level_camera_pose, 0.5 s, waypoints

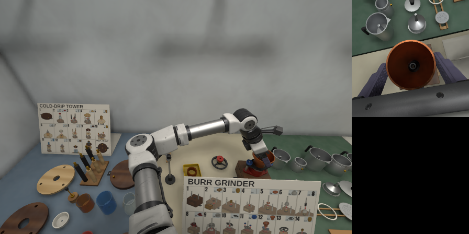R 366 511 417, 57 82 -2, -4 0 -100, 83. Base. Camera 1483, 0 60 80, 100 0 0
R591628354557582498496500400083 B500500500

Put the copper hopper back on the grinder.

R591628354557582498496500400096
